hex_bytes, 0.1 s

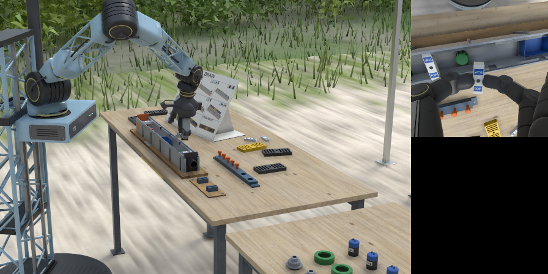R -98 813 2634, -12 98 16, -21 -18 96, 11, tips 0 -20 157, 30 121 160, 0 14 160, -30 122 160. Base. Camera 925, 0 30 96, 100 0 0

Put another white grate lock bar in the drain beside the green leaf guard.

83883B87F80380079BFFF800800800800800800800800800800800800800800800
